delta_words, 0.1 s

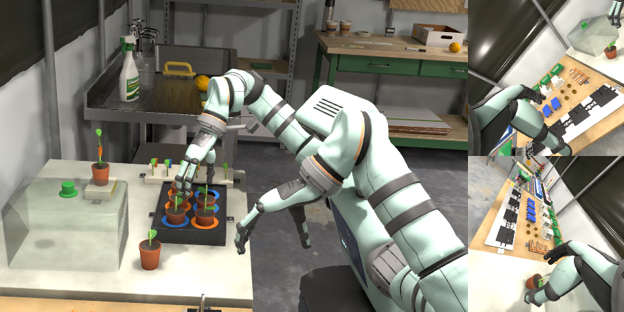R -42 502 996, 1 100 1, -59 1 -81, 64, tips 13 1 105, 18 77 106, 3 77 106. L 89 427 668, 0 100 0, 99 0 13, 81, tips 13 10 103, 18 -89 104, 3 -90 105. Base. Camera 704, 3 40 92, 100 -7 0

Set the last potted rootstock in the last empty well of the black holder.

R left 40 down 30 near 7 cw 6 tipleft 1 open 1t500499500i500500500m500500500 L right 0 B500500500
